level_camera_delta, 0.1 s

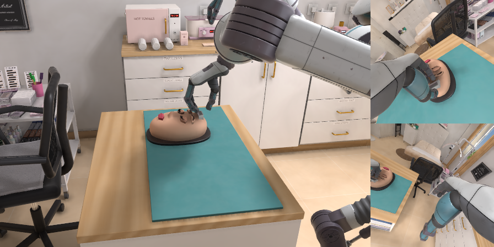R 183 213 1434, 0 100 0, -100 0 1, 119, tips 21 -14 152, 30 130 154, 6 130 155. L 61 458 1079, 0 100 0, 99 0 16, 28, tips 21 -34 153, 30 -82 155, 5 -82 154. Base. Camera 1371, 0 44 90, 100 0 0

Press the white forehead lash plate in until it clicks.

R500500500 L501500501500501499498t500499501i500503500m500502501 B500500500
